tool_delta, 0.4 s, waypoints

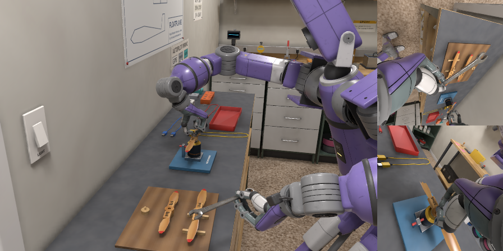R 26 476 1176, 0 100 -1, 90 0 43, 3, tips 17 34 106, 18 58 108, 7 45 63, -10 43 55. L 123 434 692, -53 0 85, 0 -100 0, 0, tips 16 -40 124, 24 -54 125, 6 -53 124, -10 -38 58. Base. Camera 583, 0 35 94, 100 -1 0

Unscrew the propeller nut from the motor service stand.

R501497501500500575506t501496500i499504500m500499500r500500500 L500500500501499500500t502475489i497512495m499511494r500500500 B500500500
